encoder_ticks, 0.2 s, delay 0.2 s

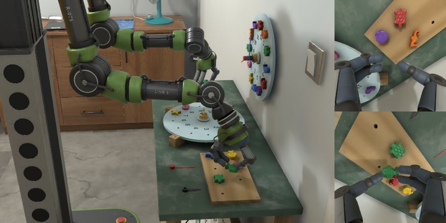R joints 11 2 88 -19 -53 -143, 530 -330 49, 5 6 -100, -76 65 0, 28, tips 0 -23 128, 12 23 131, -12 22 131. L joints -10 3 90 -36 -67 -121, 539 207 76, 5 4 -100, 74 67 6, 28, tips 0 23 130, 12 -22 130, -12 -22 130. Torso joints 746. Base. Camera 277 -1315 728, 6 89 -44, 100 -7 -1
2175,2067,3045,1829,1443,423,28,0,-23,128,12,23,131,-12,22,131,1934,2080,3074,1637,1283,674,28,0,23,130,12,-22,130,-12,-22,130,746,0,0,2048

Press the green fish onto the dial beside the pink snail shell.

1992,1986,3171,1677,1269,712,14,0,-15,125,12,16,128,-12,16,129,2105,2044,3103,1674,1347,584,28,0,23,130,12,-22,130,-12,-22,130,746,0,0,2048
